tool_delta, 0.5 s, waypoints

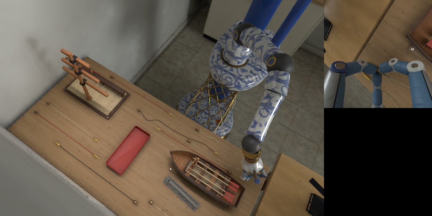R 487 1077 223, 33 89 -31, -79 44 43, 6, tips 0 -11 130, 11 4 131, -10 4 131. Base. Camera 1152, 5 88 47, 100 -6 0

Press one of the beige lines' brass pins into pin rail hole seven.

R512485380496509434494t500500500i495498497m505499497 B500500500
